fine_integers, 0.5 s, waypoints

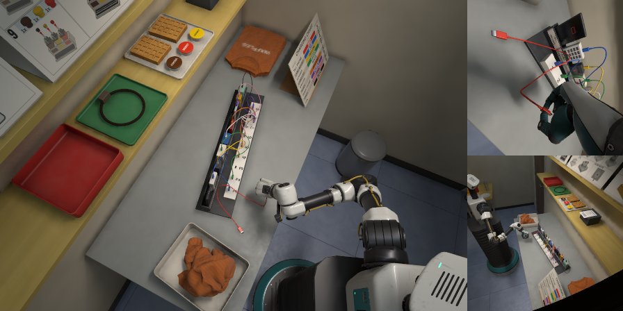R 301 -445 85, -28 -38 -88, 96 -16 -23, 0, tips 18 36 107, 19 54 108, 7 45 64, -10 42 57, -22 41 52. Base. Camera 437 31 1352, 2 -45 -89, -100 -9 2
30143,-44523,8530,22079,19616,-7189,0,1803,3617,10699,1893,5425,10762,683,4458,6382,-992,4229,5715,-2157,4146,5162,0,0,0

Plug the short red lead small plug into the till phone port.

30121,-44480,8475,22088,19609,-7188,0,1817,4017,10497,1937,5052,10585,683,4462,6461,-1003,4220,5730,-2149,4179,5148,2,4,-1
